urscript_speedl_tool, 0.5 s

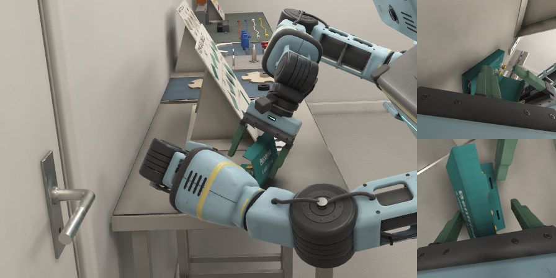R 74 444 1088, -44 89 -5, -84 -39 37, 87. L 2 467 1054, 47 50 73, 29 -87 41, 0. Base. Camera 1341, -1 34 94, 100 4 0

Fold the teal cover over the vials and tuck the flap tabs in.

speedl(in_tool([0.004, 0.002, -0.017, -0.61, -0.01, -0.14]), a=5) # right
rq_move(56) # right
speedl(in_tool([0.000, 0.000, 0.000, 0.00, 0.00, 0.00]), a=5) # left
rq_move(255) # left
set_base([0.000, 0.000, 0.000])
